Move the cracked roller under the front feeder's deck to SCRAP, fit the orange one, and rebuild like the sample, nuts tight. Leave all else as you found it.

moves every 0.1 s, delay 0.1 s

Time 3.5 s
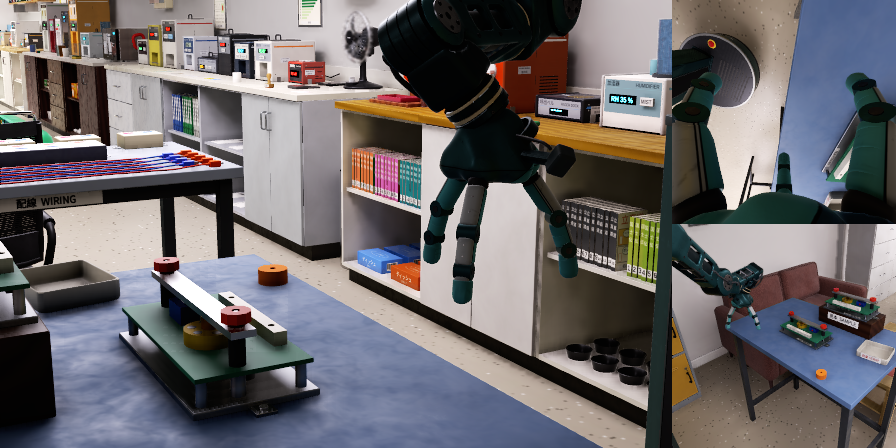C513 R535568480500600500400500490148t500416653i573542653m427542653e556501531

hold
R497501503500502501500t500506500i495497500m505497500
R492503507501506503500t500512500i490494500m510494500
R486505514501512505500t500511500i490494500m510494500
R480508522501517507500t500509500i491495500m509495500
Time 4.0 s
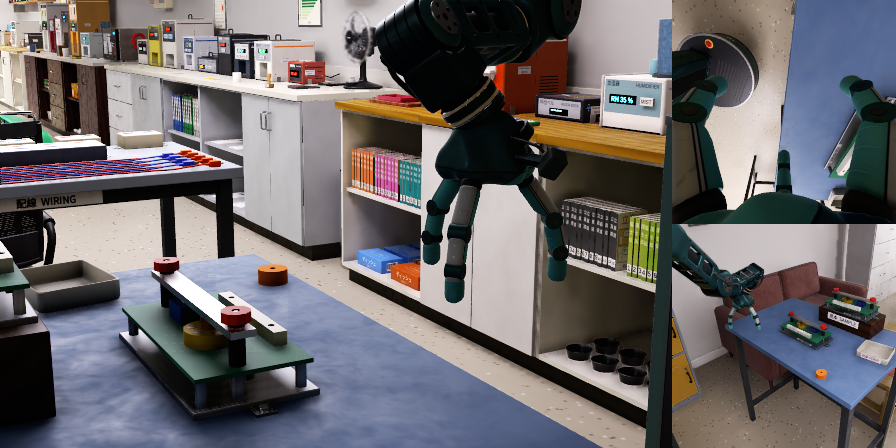C513 R533569481497600501400497495134t500425653i565538653m435538653e556502532

R475508531502523509500t500506500i491495500m509495500
R473508537502528510500t500505500i491495500m509495500
R474506541501531510500t500505500i491495500m509495500
R477504544501532510500t500507500i491495500m509495500
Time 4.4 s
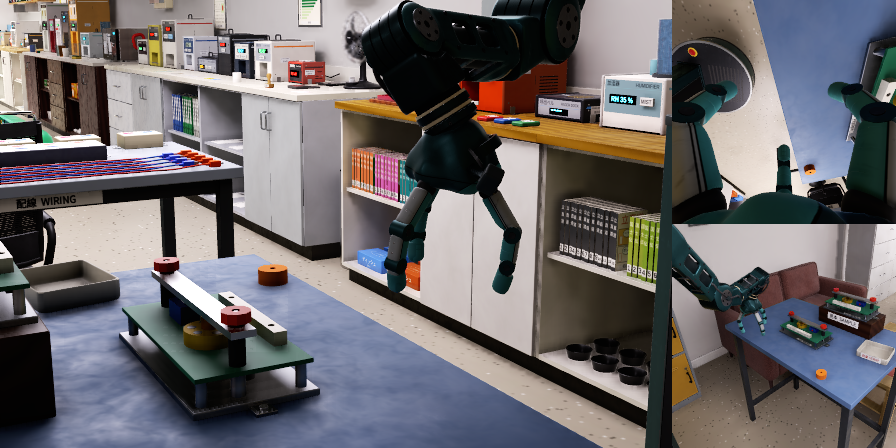C513 R523572494486599506406485529112t500433653i555532653m445531653e558509543

R481500544501532509500t500508500i491495500m509495500
R484498544501532508500t500508500i490494500m510494500
R487496543500533507500t500508500i490494500m510494500
R490495543499533506500t500508500i490494500m510494500
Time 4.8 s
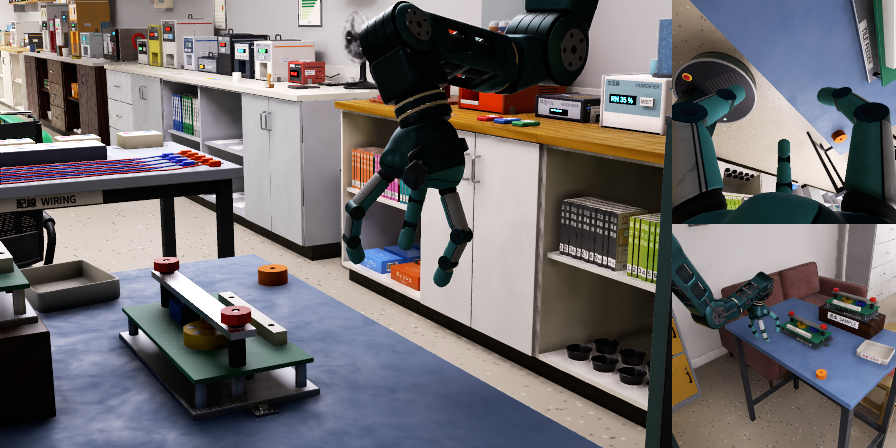C513 R514572515479597516435474572086t500444653i542524653m458524653e566518559

R493494542499533505500t500508500i490494500m510494500
R495493540498533504500t500509500i489494500m511494500
R496492537498533504500t500512500i495497500m505497500
R497491536497533503500t500512500i495497500m505497500
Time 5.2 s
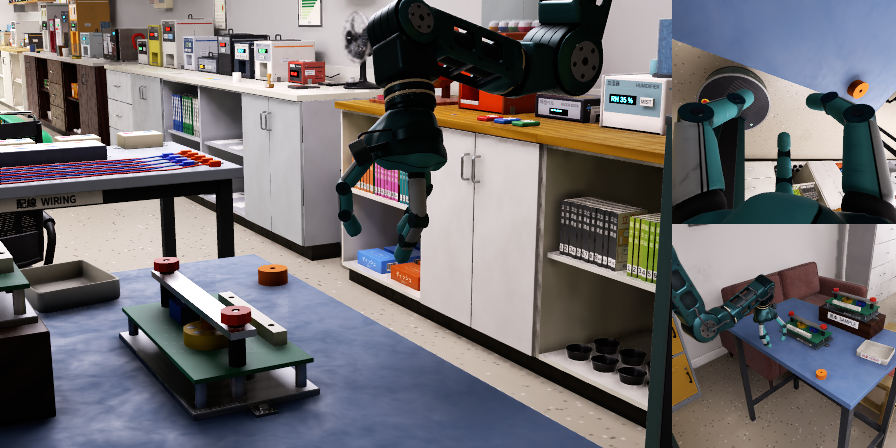C513 R512569531483596522476475594060t500455653i531518653m469518653e573521569

R497491534496533502500t500512500
R497491531496533502500t500509498i486492496m514492496
R497492529495533502500t500503500i499499500m501499500
R496492528495532501500t500501500i502501500m498501500
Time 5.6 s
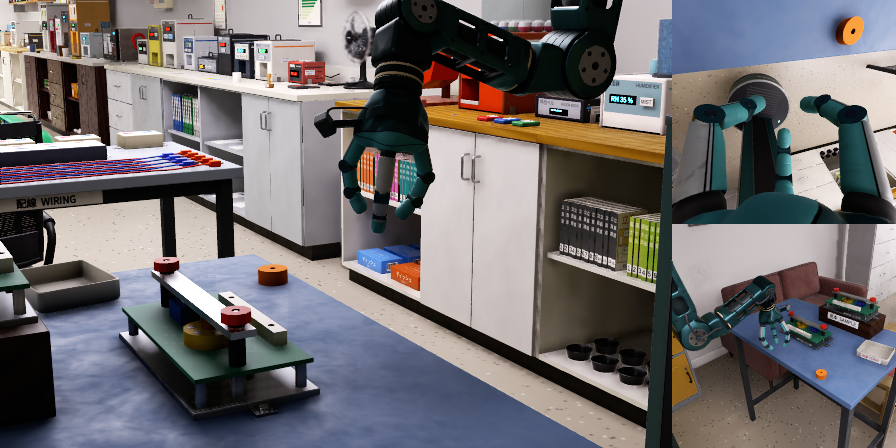C513 R511566543490597522517480596041t500467652i524514651m477514651e577522573

R495492526494532501500
R494492524493532501500
R493493523492532501500
R492493522492532501500
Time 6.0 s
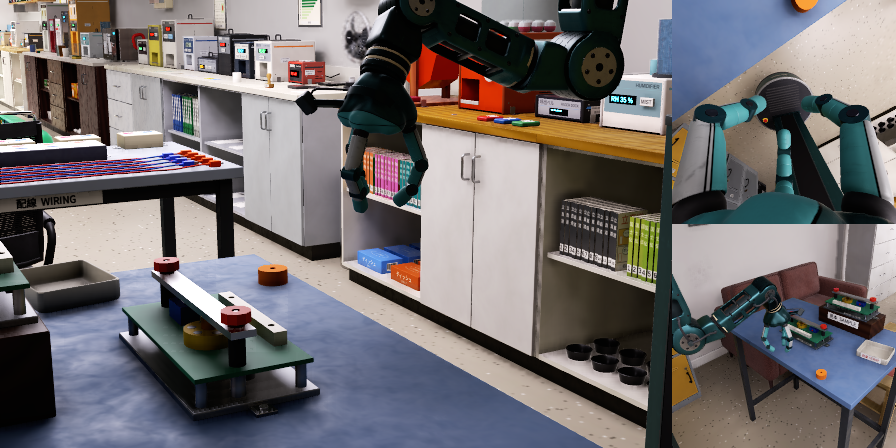C513 R508562555498599513563491577049t500467653i528516652m472516652e581523576

R491493519492530501500
R491494517492526501500
R492495513494520501500
R495497509496514501500
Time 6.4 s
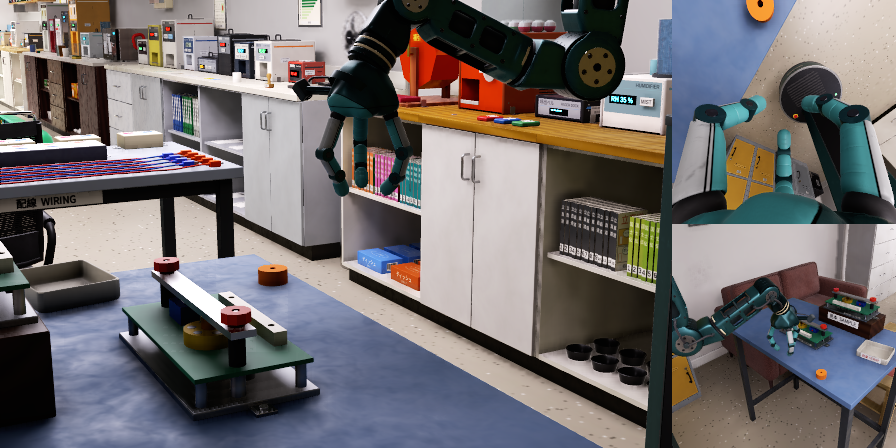C513 R505560561501600502587498549049t500467653i528516652m472516652e582523577

R497498505498508501500
R499499502
hold
R500500500500500500500
hold
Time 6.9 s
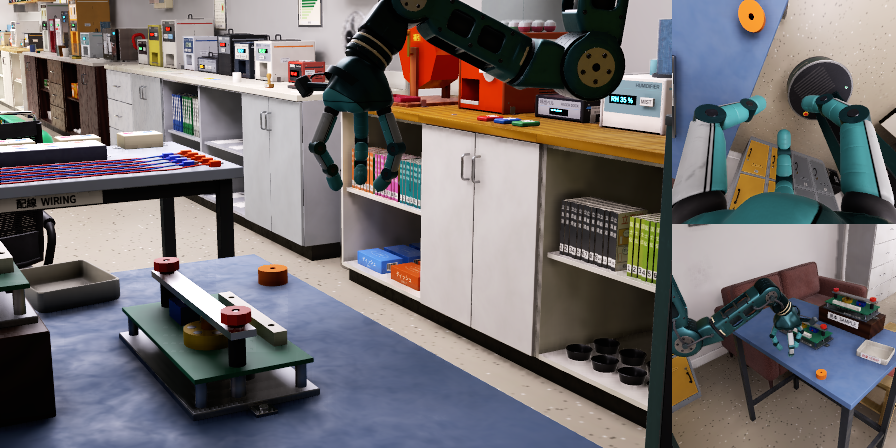C513 R504559563500600500590500543049t500467653i528516652m472516652e582523578

B503500502
B512500508
B525500518
B539501527
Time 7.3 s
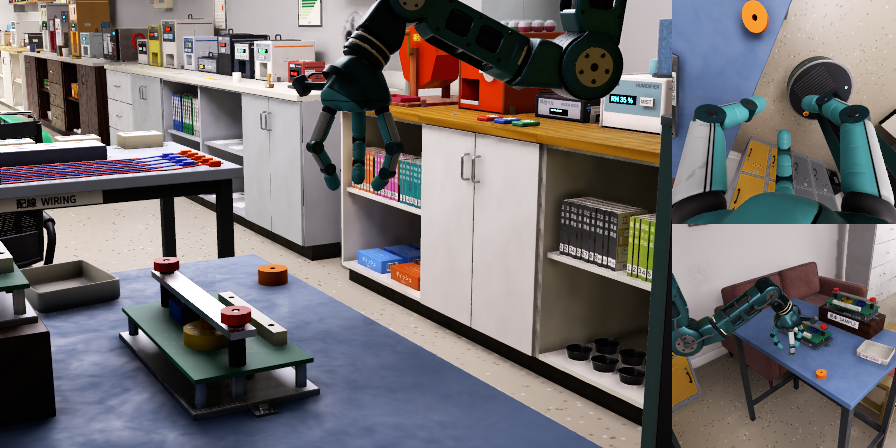C513 R503559561499600500590501544049t500467653i528516652m472516652e580523577

B550502535
R494502498 B558502540
R497501498 B564502543
B567503545
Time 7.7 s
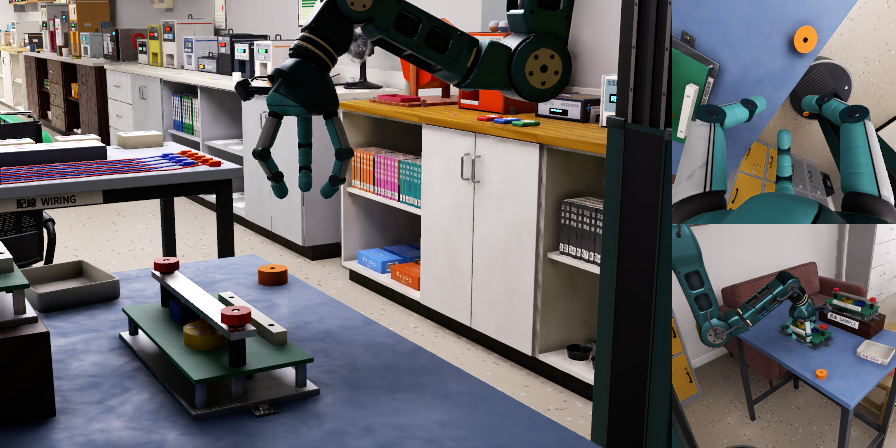C513 R483559547500600500585500553049t500467653i528516652m472516652e562523572

B568503547
B567503545
B562502541
B555502537
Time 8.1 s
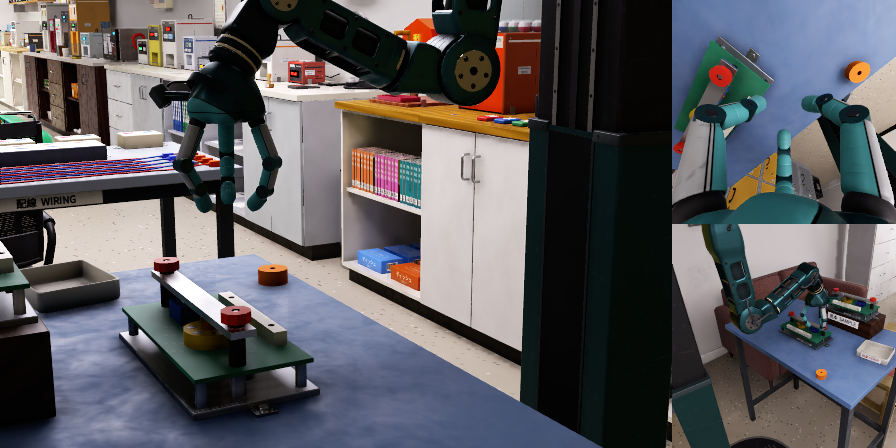C513 R462559526500600500577500563049t500467653i528516652m472516652e537523561

B545502532
B535501524
B522501514
R503498502 B510501505
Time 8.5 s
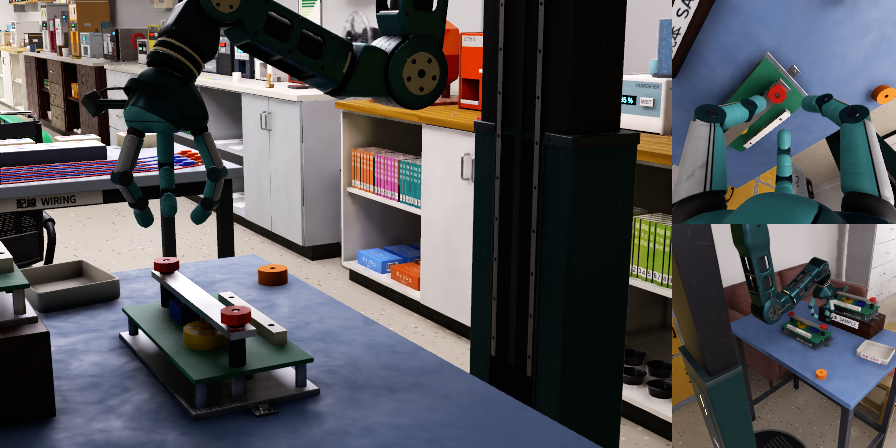C513 R448559511500600500572500570049t500467653i528516652m472516652e517523551

hold
R502499502
hold
hold
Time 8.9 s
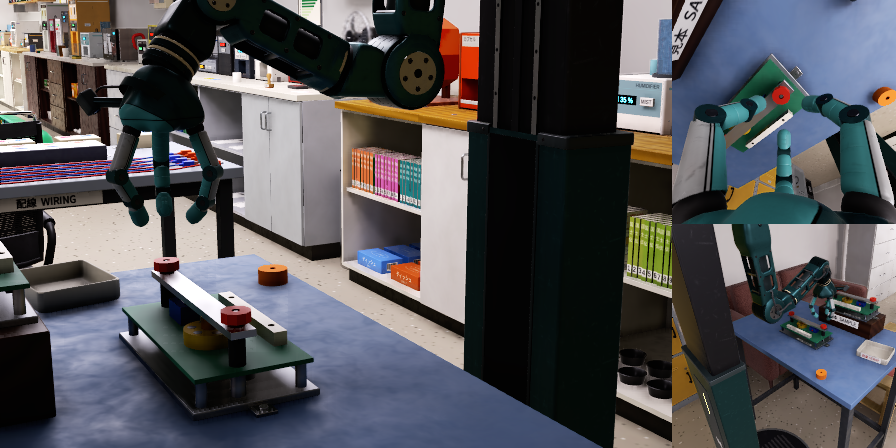C513 R449559511500600500571500570049t500467653i528516652m472516652e517523550

hold
R499510498 B500500500
R501520499
R502526499
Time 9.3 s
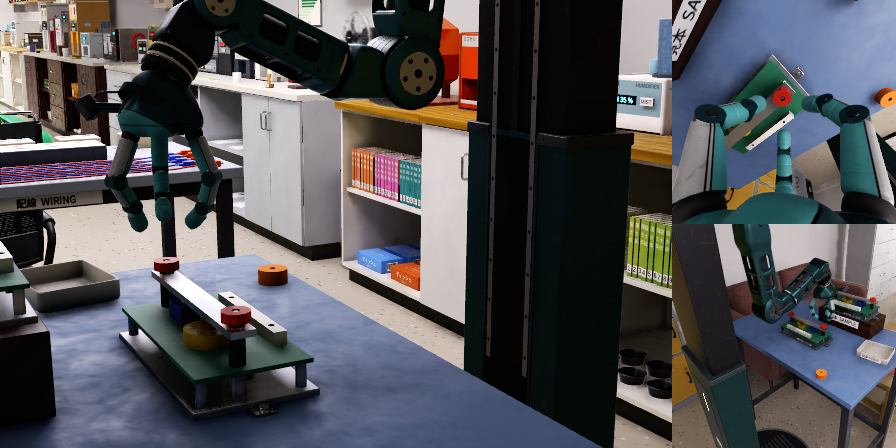C513 R448563510500600500571500570049t500467653i528516652m472516652e518523551

R502525499t500503500i498499500m502499500
R501521499t500509500i493496500m507496500
R500516500t500512500i490494500m510494500
R499509500t500512500i490494500m510494500
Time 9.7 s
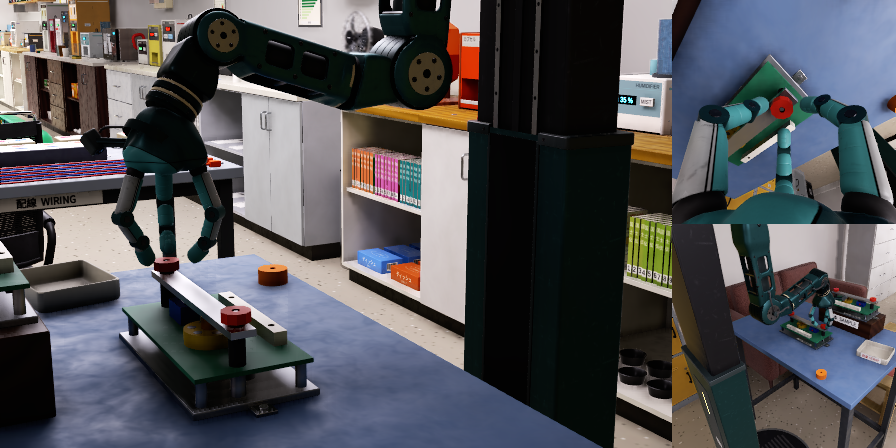C513 R449572510500600500571500570035t500475653i523513653m477513653e520523552

Rt500502499i497498499m503498499
Rt500505497i494497496m506497496
Rt500510494i488493492m512493492
Rt500515493i483490491m516491491
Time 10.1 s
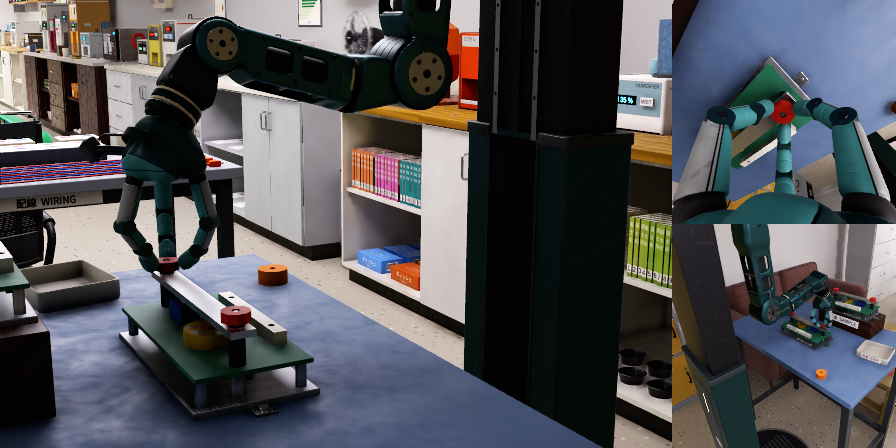C513 R449573510500600500571500570024t500478652i517510650m484509650e520523552

Ri485491492
R501499501500497500500t500515493
R500500500500484499500t500516493
R500500500500469499500m513492493
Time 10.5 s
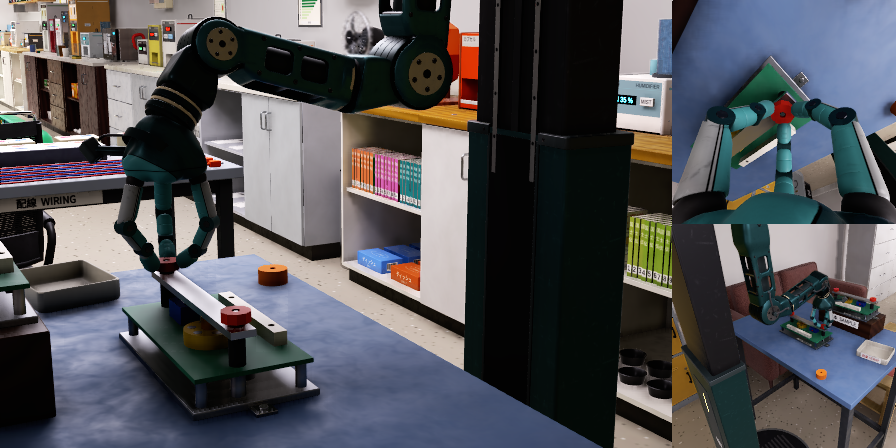C513 R449573510500600500569500572022t500478652i517510650m485509650e520523552

R500500500500460500500
R500500500500457500500
R500500500500457499500
R500500500500458499500
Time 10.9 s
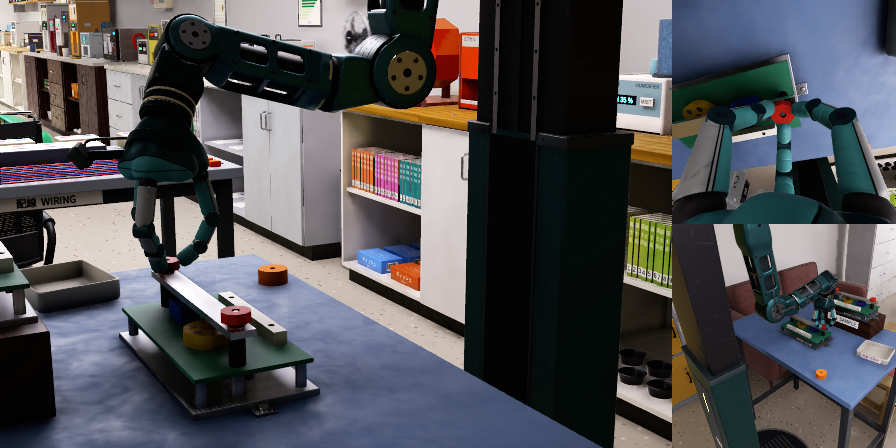C513 R448573510500600500520500598022t500479651i517510650m485509650e515523550

R500500499499458500500
R500500499499461500500t500512495i489493494m510494495
R501499499500475500500t500504498i496497498m504498498
R501499499501490499500t500499500i501500500m499500500
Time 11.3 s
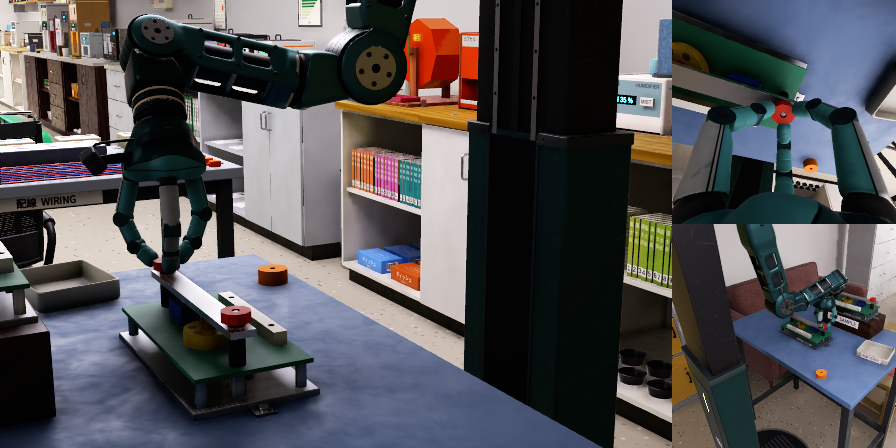C513 R448573511500600499465500594023t500479652i517510651m484509650e506521548

Rt500498500
R501500499500500500500t500498500i501500500m499501500
Rt500497500i501501500m498501500
Rt500494500i504503500m494503500
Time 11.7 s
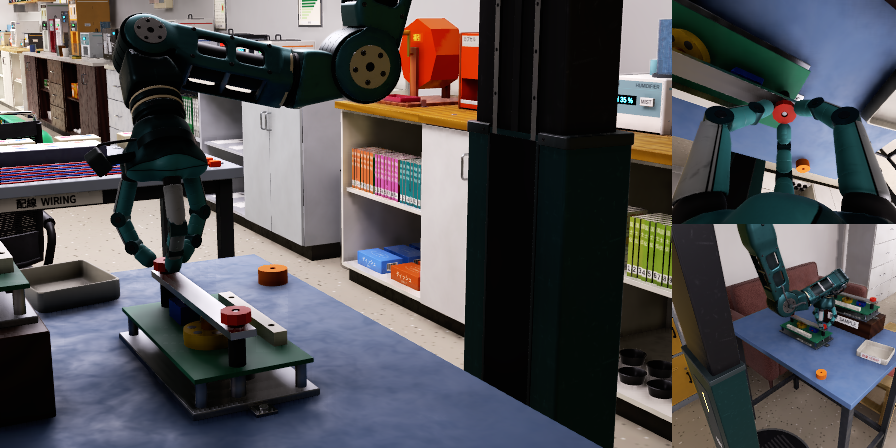C513 R449572510500600500461500592028t500476652i520512651m482510650e504521547

Rt500489500i511506500m488507501
Rt500490501i512507501m489506502
R499500500i508505501m492505502
Ri503502501
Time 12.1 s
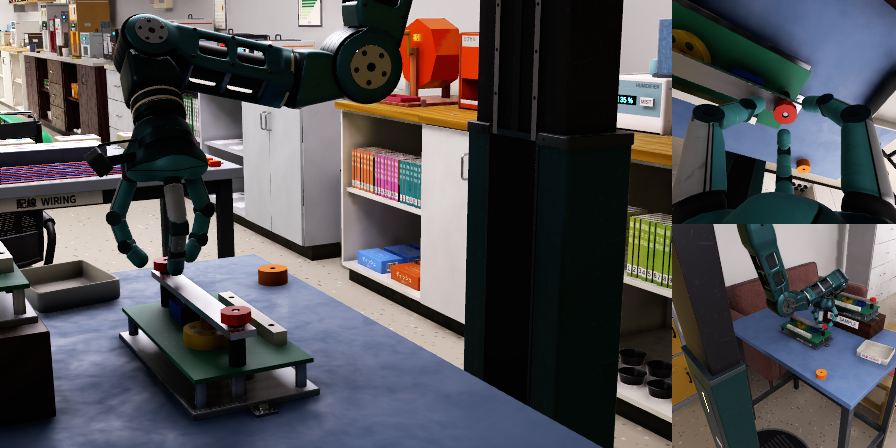C513 R449573510500600500461500592051t500465652i530517652m472516652e504521547

Rm498501500
Rm498501500
R500499500
hold
hold
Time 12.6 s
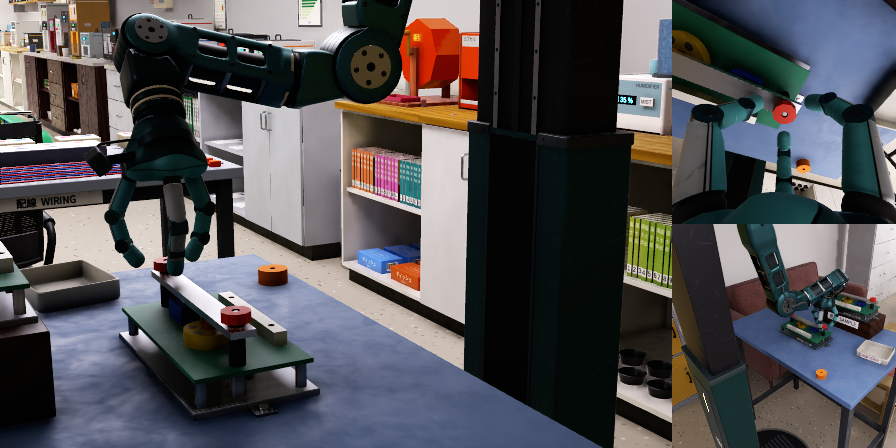C513 R448572510500600500462500592055t500464653i532518652m469518652e504521547

hold
R496501509
R493502517
R499501520
R508500519
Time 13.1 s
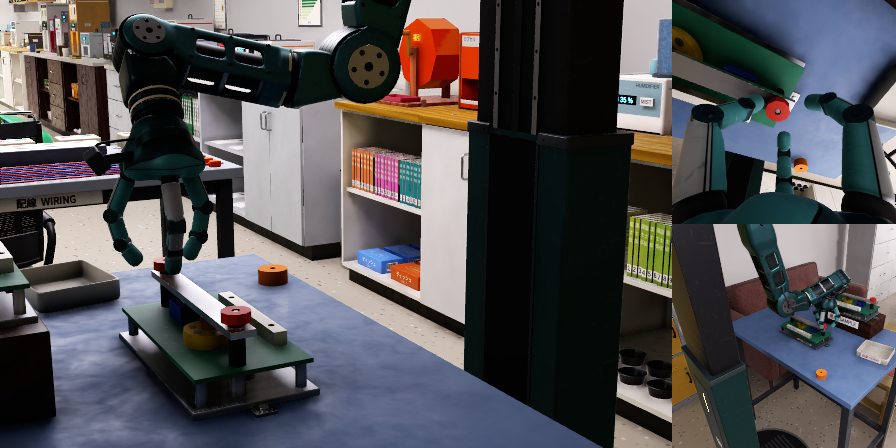C513 R447573514500600500462500592057t500462653i532518652m469518652e504521548

R507501521
R498501521t500506499
R485500514
R477499505t500505498
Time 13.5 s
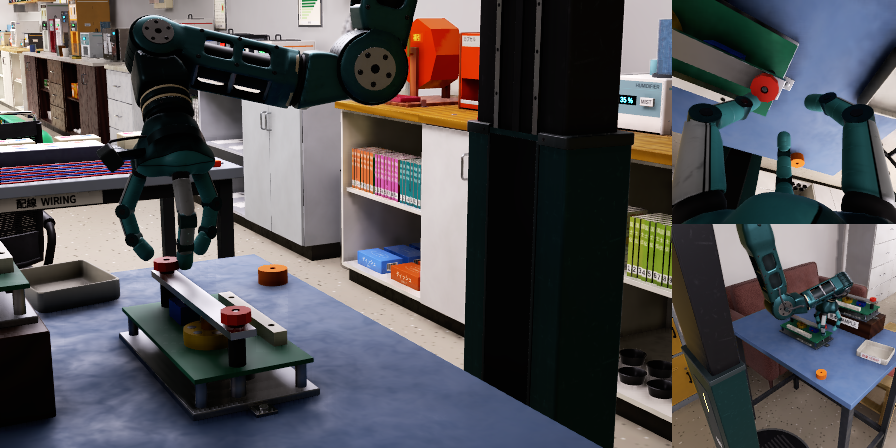C513 R449573521500600500462500592058t500461653i532518652m469518652e506522550

R474499491t500504499
R478499479
R492500476t500496501
R504500479t500493502
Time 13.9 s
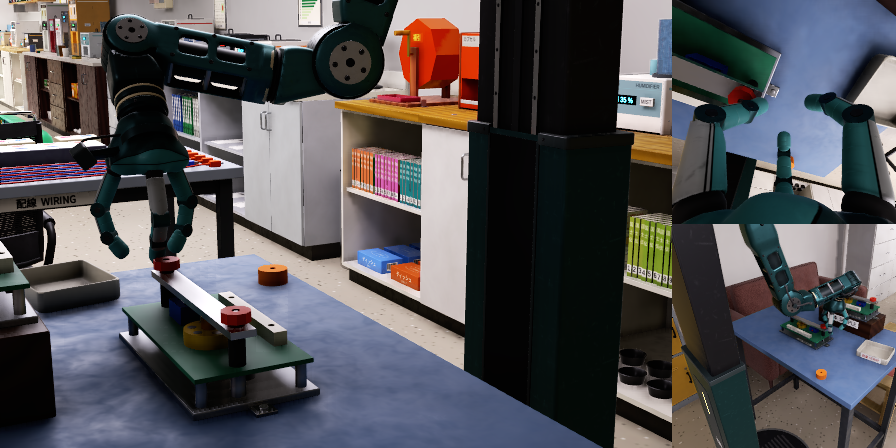C513 R440573519500600500462500592051t500471651i531518652m469518652e498519548

R516500488t500492502
R523500498t500493502
R526500508t500495501
R522501516
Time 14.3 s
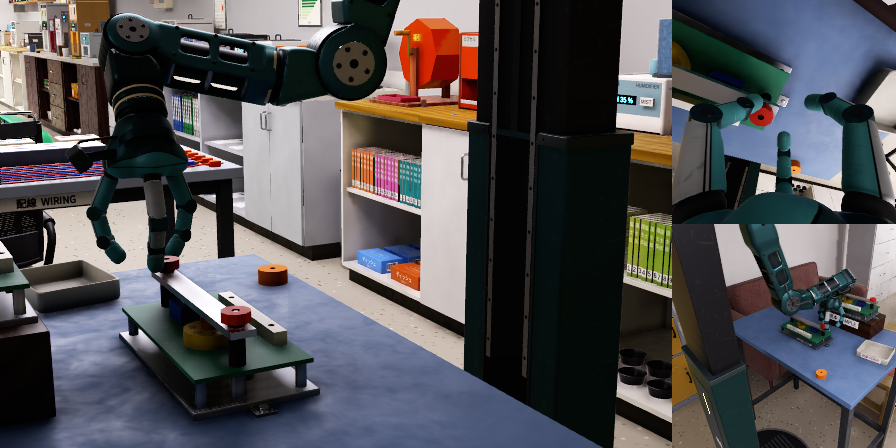C513 R443572514499600500462500593058t500460653i531518652m469518652e501520548

R509501520t500504499
R497501520t500505499
R485500513t500506499
R478500504t500506499
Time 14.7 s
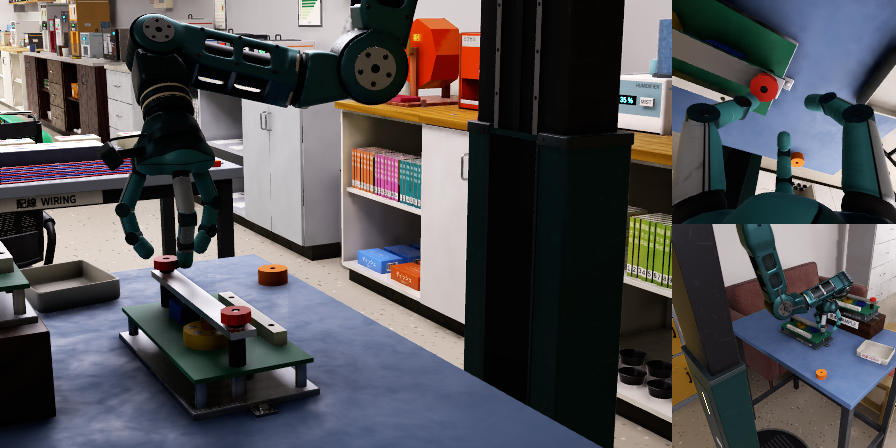C513 R448572522500600500462500592058t500460653i531518652m469518652e505521550

R475499491
R476499479
R489500475
R503501477t500493502
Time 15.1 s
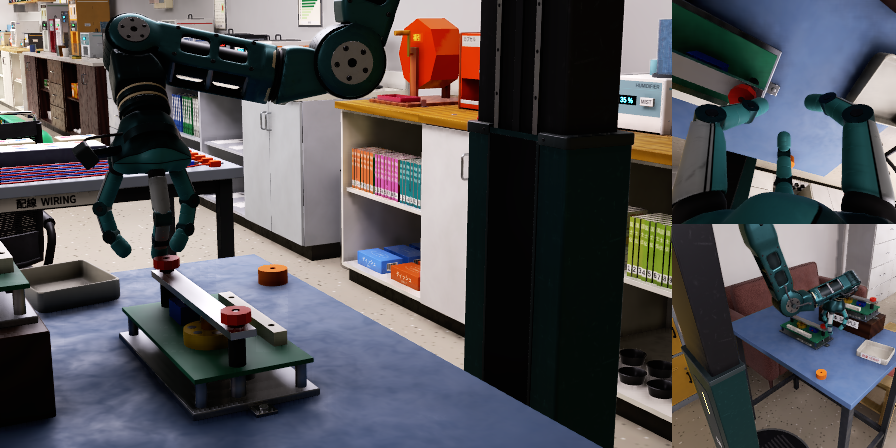C513 R440572519500600500461500592051t500471650i531518652m469518652e498519548

R516500487t500492502
R523499498t500492502
R525500509
R521501516
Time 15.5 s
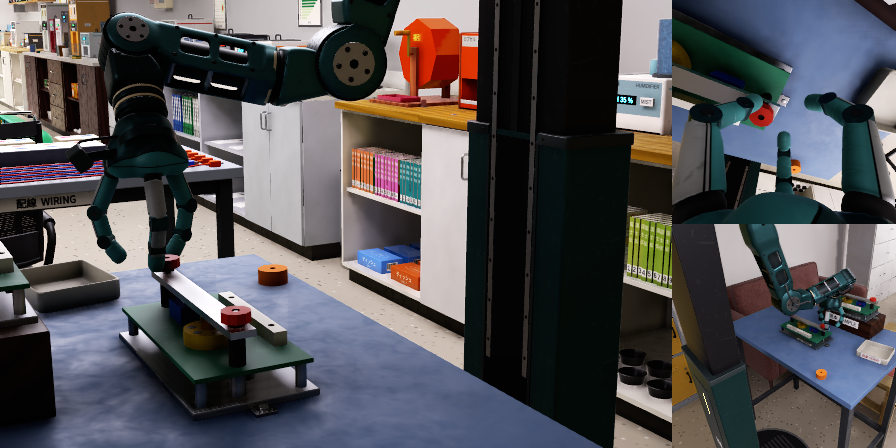C513 R445572514500600500462500592059t500458653i531518652m469518652e503521548

R509500520t500504500
R497500519t500505499
R485500512t500506499
R477500504t500506499
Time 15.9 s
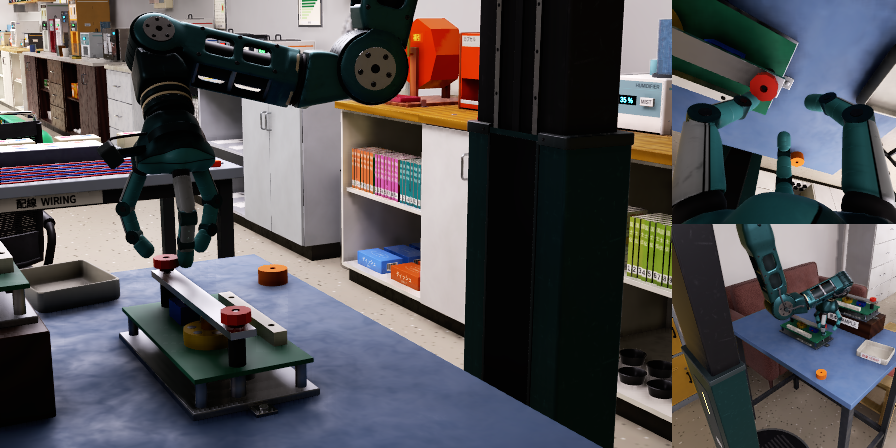C513 R448572522500600500462500592058t500460653i531518652m469518652e505521550

R475499491
R477499480t500499500
R490501475t500495501
R503501477t500492502
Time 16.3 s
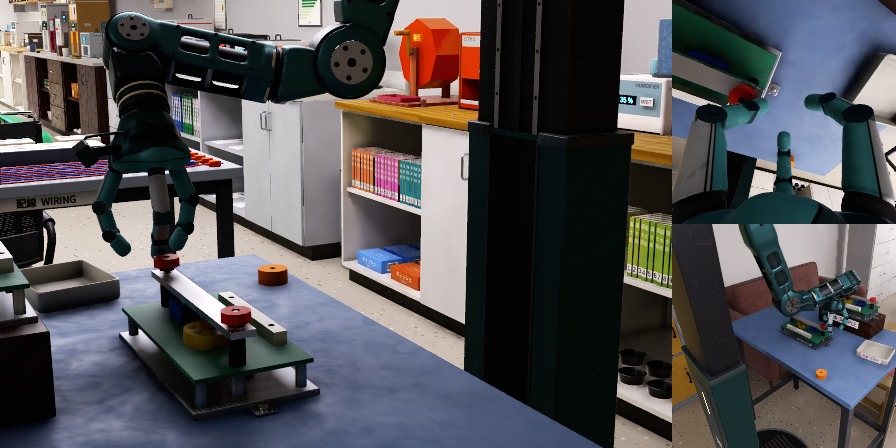C513 R440572519500600500461500592051t500471651i531518652m469518652e498519548

R516500486t500491502
R522499495t500492502
R519500501t500495501
hold
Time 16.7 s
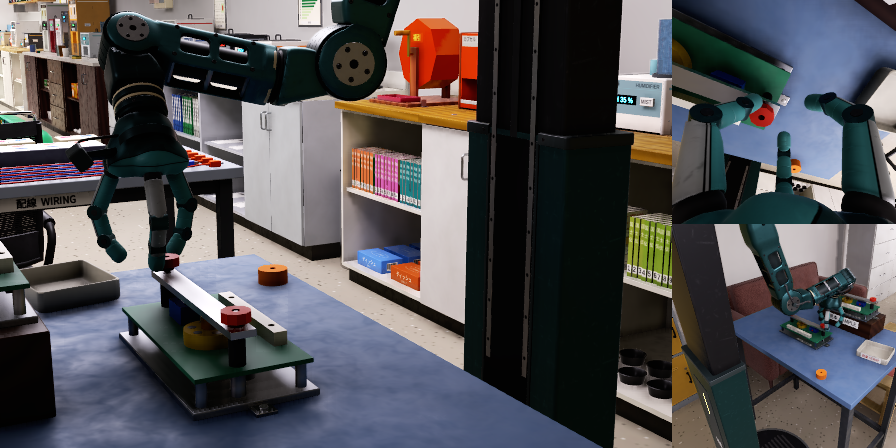C513 R444572514500600500462500592058t500460653i531518652m469518652e501520548

Rt500502500
hold
R500500501t500504499
R507499507t500505499
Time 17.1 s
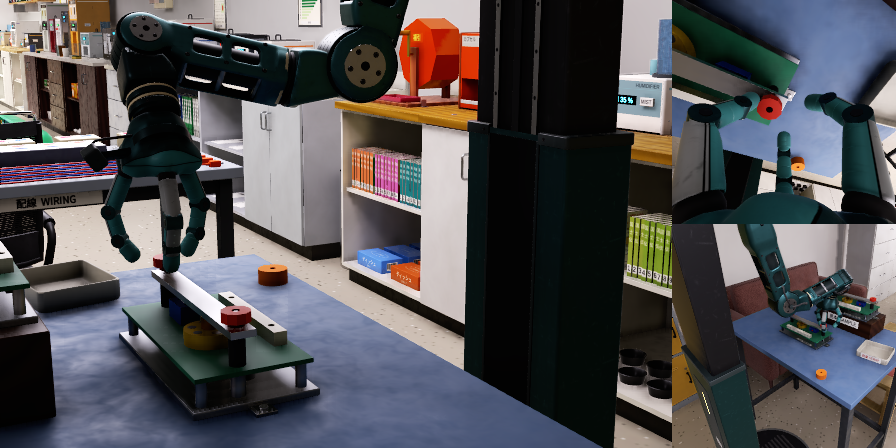C513 R446572515500600500462500592059t500459654i531518652m469518652e503521548

R512499514t500505499
R507500520t500507498
R497500521
R485499514t500506498
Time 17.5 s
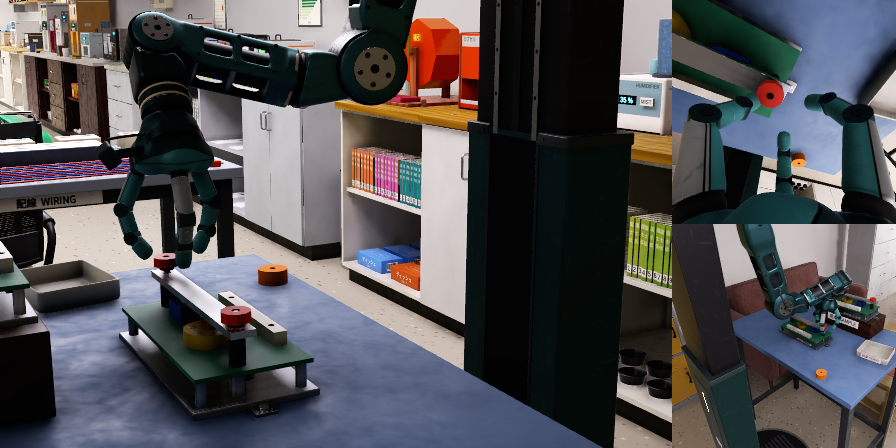C513 R449572519500600500462500592058t500461653i531518652m469518652e506522550

R477499504
R476500491t500502500
R481500481
R493500477t500496502
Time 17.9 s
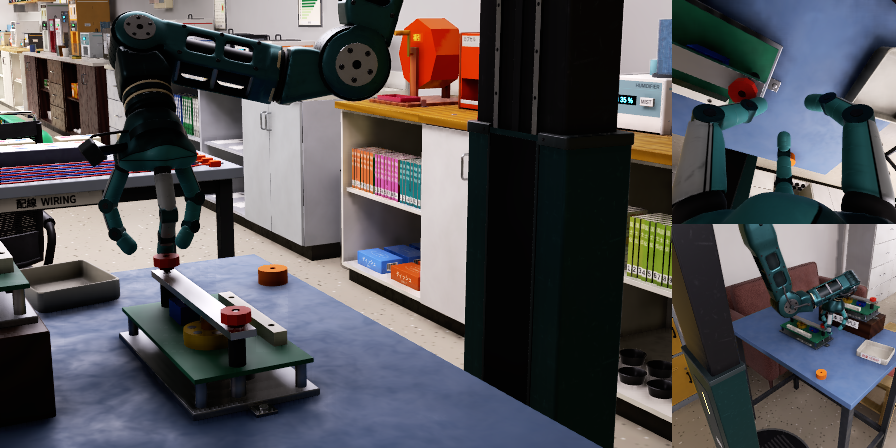C513 R441572521500600500462500592051t500470650i531518652m469518652e498519549

R504500479t500494502
R515500487t500492502
R522500498t500492502
R525501509t500495501
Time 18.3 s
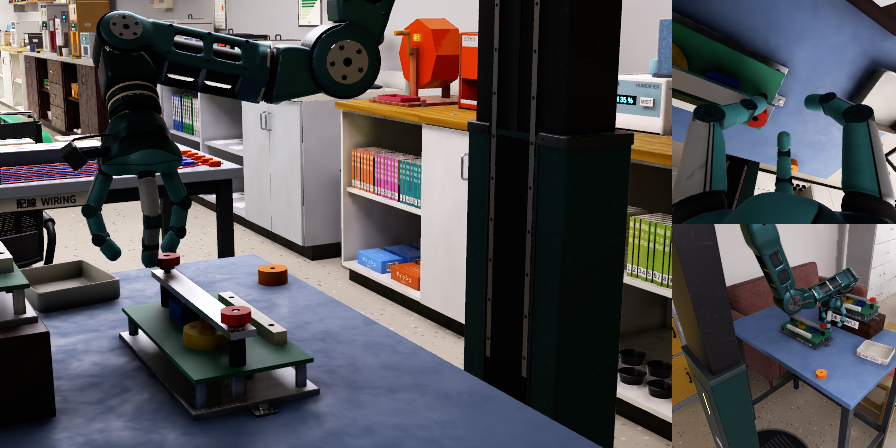C513 R442571514499600500462500593057t500462653i531518652m469518652e501520548

R521501516t500501500
R509501520t500504500
R497501519t500505499
R484501512t500504499
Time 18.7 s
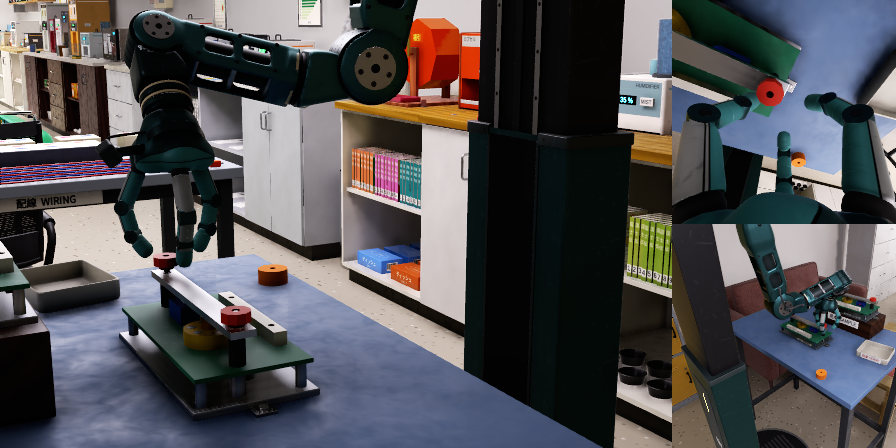C513 R449571519500600500462500592058t500460653i531518652m469518652e506522550

R478501503t500503499
R476500490
R482500480
R493500476t500495502
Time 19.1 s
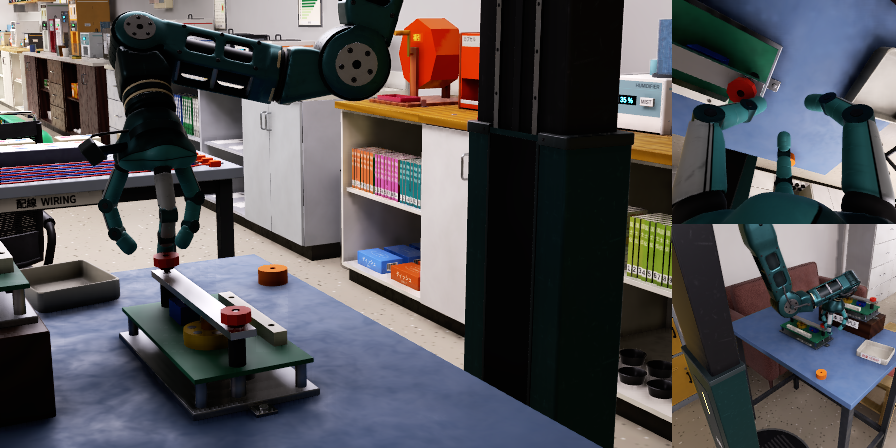C513 R441572521500600500462500592052t500469651i531518652m469518652e498519549

R505501479t500493502
R516500488t500494501
R523500495t500502500i498499500m502499500
R520500492t500501500i496498500m504498500
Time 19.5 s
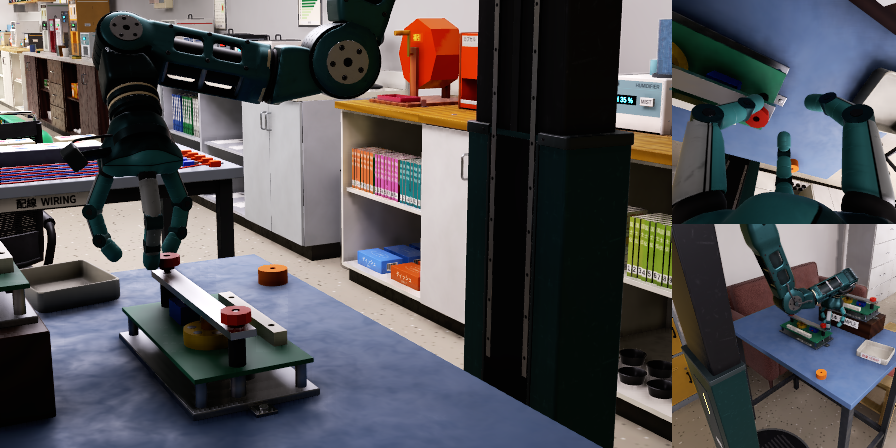C513 R443571514500600500462500592058t500461653i531518652m469518652e501520548

R513500487t500502499i496498500
R505500488i496498500m504498500
R502500494t500503499i498499499m501499499
Rt500507499i495497498m505497498
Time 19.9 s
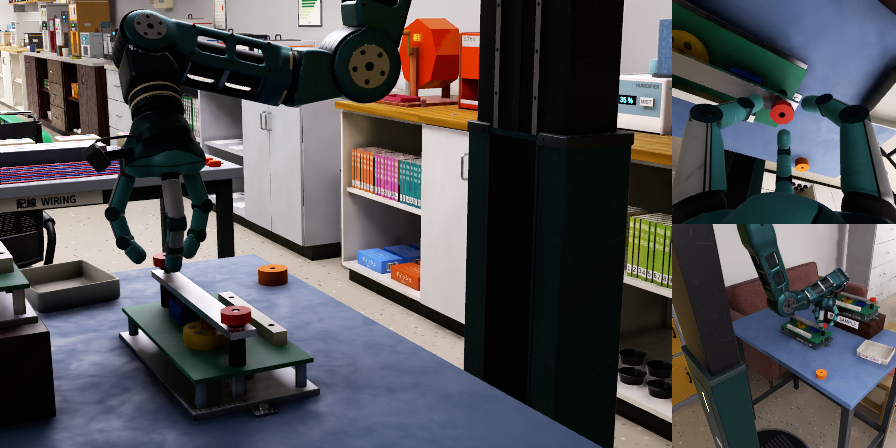C513 R448571511500600500462500592050t500463652i528516652m472516652e503521547

Rt500504500i496498500m503498500
R500500500t500507501i492496501m507496501
R500501500t500510500i492495501m508496501
Rt500511500i492495500m509495500
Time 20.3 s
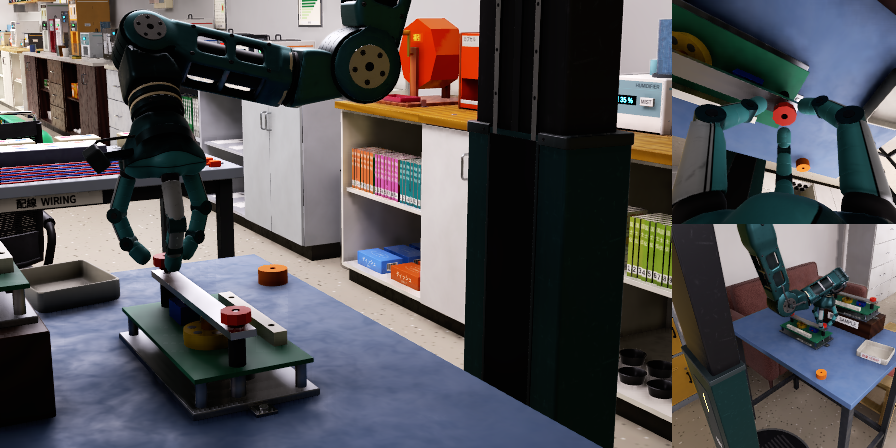C513 R448571510500600500462500592040t500469652i523513652m476514652e503521547

Rt500511500i496497500m504498500
R500500500t500501500i500500499m499500500
Rt500502498i494497497m505497497
Rt500506496i488493494m511494494
